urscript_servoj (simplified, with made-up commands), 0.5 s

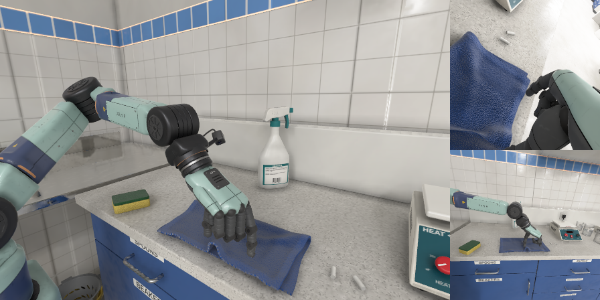R joints 71 -56 83 112 59 46 -5, 406 291 942, 0 0 -100, 100 0 0, 56, tips 15 -2 124, 15 95 125, 6 44 74, -10 40 66, -22 39 59. Camera 634 -13 1202, -59 77 -23, 80 61 -1
servoj([1.2317, -0.9773, 1.4418, 1.9619, 1.0242, 0.8106, -0.0791])
rq_move(105)
set_thumb([0.015, -0.002, 0.124])
set_index([0.015, 0.095, 0.125])
set_middle([0.006, 0.044, 0.074])
set_ring([-0.010, 0.040, 0.066])
set_little([-0.022, 0.039, 0.059])

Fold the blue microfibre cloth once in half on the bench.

servoj([1.2084, -1.0017, 1.5000, 2.0121, 1.0730, 0.7401, -0.0753])
rq_move(106)
set_little([-0.021, 0.039, 0.059])
